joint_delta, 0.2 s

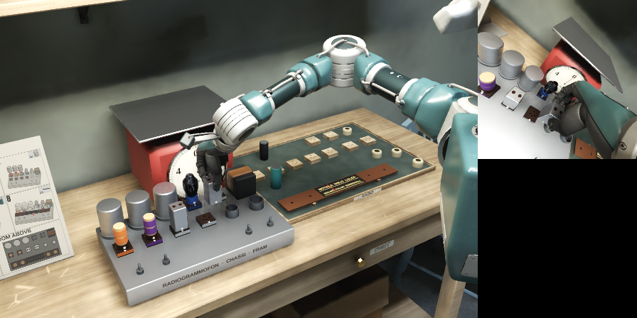R joints 101 42 -107 102 60 -89 106, 594 -190 163, 0 0 -100, 71 -70 0, 29, tips 15 25 124, 23 69 125, 6 69 126, -10 43 56, -22 42 51. Torso joints 729. Base. Camera 234 736 779, 26 -83 -49, -96 -28 -3

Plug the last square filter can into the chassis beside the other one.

R474466500464485514511485t501514496i499494498m500493498r500500500l500500500 B500500500
